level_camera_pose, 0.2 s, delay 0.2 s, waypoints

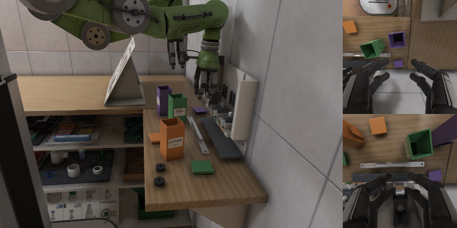R 120 262 795, -5 100 -1, -12 0 99, 33, tips 18 -24 147, 18 24 147, -18 17 145, -18 -16 145. L 26 190 949, 10 99 1, -11 0 99, 46, tips 18 31 147, 18 -31 147, -18 -31 147, -18 31 147. Base. Camera 404, 1 40 92, 100 -2 0
R530566449495600499488500599033t500500500i500500500m500500500r500500500 L507547487510599501489500599046t500500500i500500500m500500500r500500500 B500500500

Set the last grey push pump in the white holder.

R530568449496600500488500599033i500501500m500488495r500512495 L507547487510599501488500599047 B500501500
